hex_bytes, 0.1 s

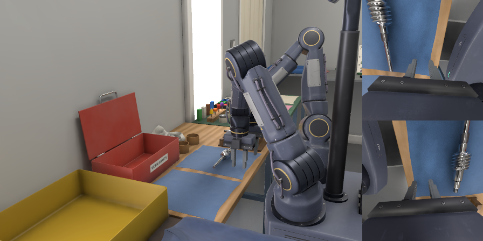R 272 529 1316, -1 100 0, -89 0 46, 30. L 202 528 1184, 0 100 0, 89 0 -46, 31. Camera 560, -1 28 96, 100 4 0

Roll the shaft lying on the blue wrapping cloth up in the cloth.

7F77FB7FF800800800B93800800800800800800B7D
